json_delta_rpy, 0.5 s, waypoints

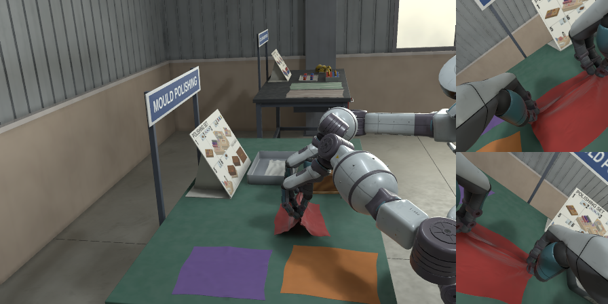R 730 16 77, 1 -1 -100, 100 0 1, 0, tips 22 51 152, 29 68 154, 6 66 153. L 723 207 75, 1 0 -100, -100 0 -1, 0, tips 20 -51 154, 32 -58 154, 6 -60 154. Base. Camera 627 1549 733, 22 -92 -31, -98 -21 -6

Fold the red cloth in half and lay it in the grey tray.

{"right": {"position": {"x": 0.1, "y": -0.1, "z": 9.2}, "rotation": {"roll": 0.0, "pitch": 0.0, "yaw": 0.5}, "thumb": {"thumb_x": 2.5, "thumb_y": 18.3, "thumb_z": -7.2}, "index": {"index_x": -0.1, "index_y": -13.6, "index_z": -5.3}, "middle": {"middle_x": 0.4, "middle_y": -4.0, "middle_z": -1.9}}, "left": {"position": {"x": 0.7, "y": -0.7, "z": 9.6}, "thumb": {"thumb_x": 3.2, "thumb_y": -25.5, "thumb_z": -10.6}, "index": {"index_x": -3.4, "index_y": 11.8, "index_z": -5.3}, "middle": {"middle_x": 0.1, "middle_y": 7.2, "middle_z": -3.8}}, "base": {"forward": 0.0, "left": -0.1, "turn_left": 0.0}}
